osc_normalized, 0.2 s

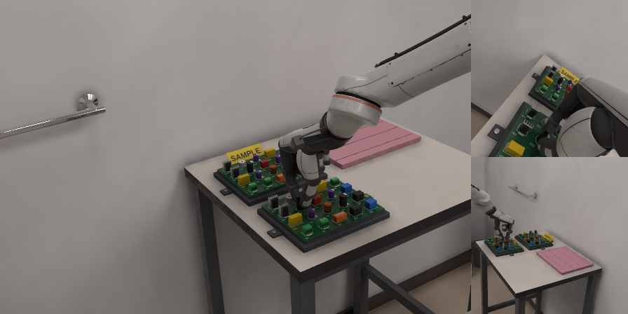R 530 186 52, 6 1 -100, 100 1 6, 0, tips 21 52 176, 23 82 178, 9 64 91, -14 61 81, -31 59 73. Base. Camera -331 739 654, 81 -39 -44, -46 -88 -8

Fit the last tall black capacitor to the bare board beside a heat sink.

[-0.008, -0.003, -0.028, 0.000, 0.000, 0.000, 1.00, 0.000, 0.000, 0.000, 0.000, 0.000, 0.000, 0.000, 0.000, 0.000, 0.000, 0.000, 0.000, 0.000, 0.000, 0.000, 0.000, 0.000, 0.000]
